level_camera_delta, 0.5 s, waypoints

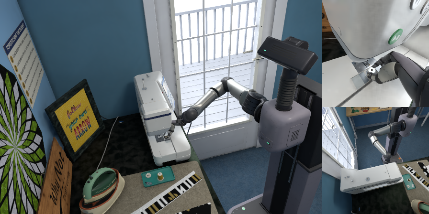R -73 1022 1192, -46 80 -39, -65 0 76, 7, tips 13 26 104, 13 53 105, 5 37 54, -9 36 48. Base. Camera 1127, -6 57 82, 99 10 0

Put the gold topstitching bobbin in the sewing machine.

R500505500500500500493t501508498i501492498m500500499r500500499 B500500500
